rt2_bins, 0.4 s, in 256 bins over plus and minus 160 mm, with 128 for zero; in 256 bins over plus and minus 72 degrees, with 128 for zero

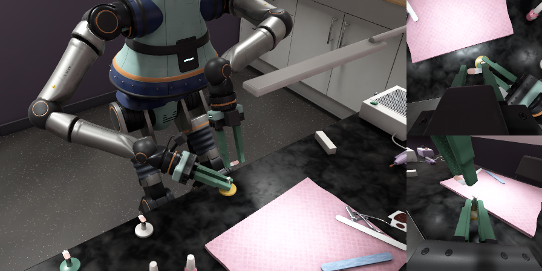R 528 -136 78, 72 64 -27, 66 -75 0, 12. L 519 -110 139, 41 -4 -91, -11 -99 -1, 31. Camera 1106 -625 793, -65 47 -60, 57 82 1

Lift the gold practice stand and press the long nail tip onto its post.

0 117 151 135 127 128 126 225 128 128 128 128 128 128 167
